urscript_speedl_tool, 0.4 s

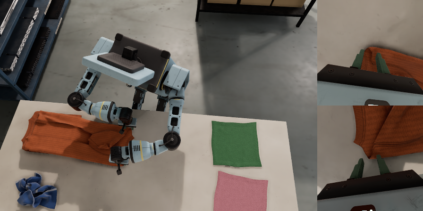R -238 1544 628, -4 100 1, -99 -4 11, 38. L -273 1545 391, -4 100 1, -99 -4 11, 35. Base. Camera 2418, -2 89 46, 100 3 0

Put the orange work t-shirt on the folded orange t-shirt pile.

speedl(in_tool([-0.006, -0.007, 0.057, -0.10, 0.01, 0.00]), a=5) # right
rq_move(173) # right
speedl(in_tool([0.009, -0.006, 0.056, -0.10, 0.00, 0.00]), a=5) # left
rq_move(174) # left
set_base([0.000, 0.000, 0.000])
